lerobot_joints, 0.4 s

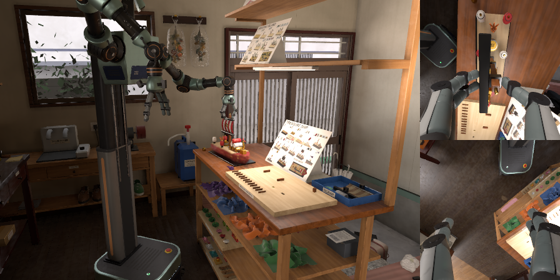R joints -28 137 122 116 -42 -58, 411 -361 423, 0 0 -100, 0 100 0, 126, tips 0 -75 146, 12 74 147, -12 74 147. L joints 4 53 94 52 -96 -129, 433 500 279, 0 1 -100, 67 74 1, 37, tips 0 28 146, 12 -26 146, -12 -26 146. Torso joints 941. Base. Camera 1013 -1340 593, -35 91 -24, 93 36 -1
{"right_j1.pos": -28.0, "right_j2.pos": 136.8, "right_j3.pos": 121.8, "right_j4.pos": 116.3, "right_j5.pos": -42.4, "right_j6.pos": -57.7, "right_grip.pos": 100, "right_thumb_x.pos": 0.0, "right_thumb_y.pos": -74.9, "right_thumb_z.pos": 145.6, "right_index_x.pos": 11.5, "right_index_y.pos": 73.6, "right_index_z.pos": 146.7, "right_middle_x.pos": -11.5, "right_middle_y.pos": 73.7, "right_middle_z.pos": 146.7, "left_j1.pos": 3.8, "left_j2.pos": 52.5, "left_j3.pos": 94.2, "left_j4.pos": 52.3, "left_j5.pos": -96.0, "left_j6.pos": -129.1, "left_grip.pos": 29, "left_thumb_x.pos": 0.0, "left_thumb_y.pos": 27.5, "left_thumb_z.pos": 145.5, "left_index_x.pos": 11.5, "left_index_y.pos": -26.2, "left_index_z.pos": 146.4, "left_middle_x.pos": -11.5, "left_middle_y.pos": -26.1, "left_middle_z.pos": 146.2, "t1.pos": 940.6, "forward.pos": 0.0, "left.pos": 0.0, "turn_left.pos": 0.0}

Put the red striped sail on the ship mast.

{"right_j1.pos": -27.9, "right_j2.pos": 136.6, "right_j3.pos": 121.9, "right_j4.pos": 116.2, "right_j5.pos": -42.5, "right_j6.pos": -57.6, "right_grip.pos": 100, "right_thumb_x.pos": 0.0, "right_thumb_y.pos": -74.9, "right_thumb_z.pos": 145.6, "right_index_x.pos": 11.5, "right_index_y.pos": 73.6, "right_index_z.pos": 146.8, "right_middle_x.pos": -11.5, "right_middle_y.pos": 73.6, "right_middle_z.pos": 146.8, "left_j1.pos": 3.7, "left_j2.pos": 52.5, "left_j3.pos": 94.2, "left_j4.pos": 52.3, "left_j5.pos": -95.9, "left_j6.pos": -129.1, "left_grip.pos": 41, "left_thumb_x.pos": 0.0, "left_thumb_y.pos": 35.2, "left_thumb_z.pos": 145.5, "left_index_x.pos": 11.5, "left_index_y.pos": -33.9, "left_index_z.pos": 146.4, "left_middle_x.pos": -11.5, "left_middle_y.pos": -33.8, "left_middle_z.pos": 146.2, "t1.pos": 940.6, "forward.pos": 0.0, "left.pos": 0.0, "turn_left.pos": 0.0}
